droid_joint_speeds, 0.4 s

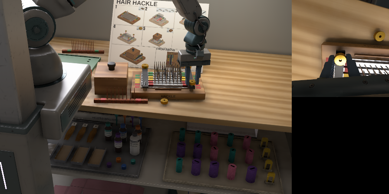R joints 54 54 1 92 0 33 -72, 394 -446 71, 1 0 -100, -32 95 -1, 26. Torso joints 585. Base. Camera -883 -466 716, 86 13 -49, 16 -99 2

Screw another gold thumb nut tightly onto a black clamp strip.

[-0.35, 0.04, -0.50, -0.01, 0.73, 0.07, 1.71, 1.00, 0.000, 0.000, 0.000, 0.000]
